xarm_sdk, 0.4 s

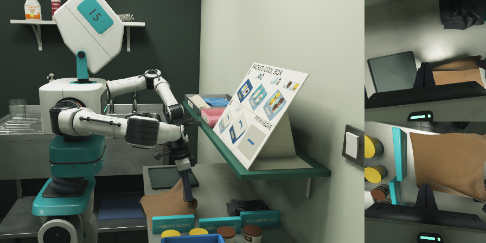R 465 -163 86, 21 1 -98, -3 100 0, 2. L 483 46 119, 21 1 -98, 3 -100 0, 2. Base. Camera 301 -1349 673, 11 97 -24, 99 -11 1
right.set_servo_cartesian([465.3, -163.2, 86.5, 179.8, 11.9, -178.1])
right.set_gripper_position(13)
left.set_servo_cartesian([483.5, 46.2, 119.1, 179.9, -12.0, 1.8])
left.set_gripper_position(11)
base.move(0.0, 0.0, 0.0)

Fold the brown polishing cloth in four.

right.set_servo_cartesian([466.3, -162.5, 85.9, 180.1, 12.6, -178.1])
right.set_gripper_position(0)
left.set_servo_cartesian([487.1, 46.5, 118.8, 179.9, -13.4, 1.8])
left.set_gripper_position(0)
base.move(0.1, 0.1, 0.0)
